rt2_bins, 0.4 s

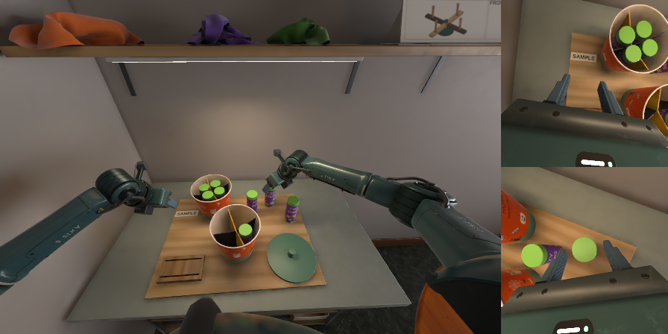R 617 -234 130, 44 20 -87, 41 -91 0, 68. L 553 170 191, 48 -14 -87, -28 -96 0, 53. Base. Camera 114 -20 628, 78 -19 -59, -23 -97 0

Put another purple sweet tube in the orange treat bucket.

0 128 128 128 128 128 128 160 128 128 128 128 128 128 133 128 128 128
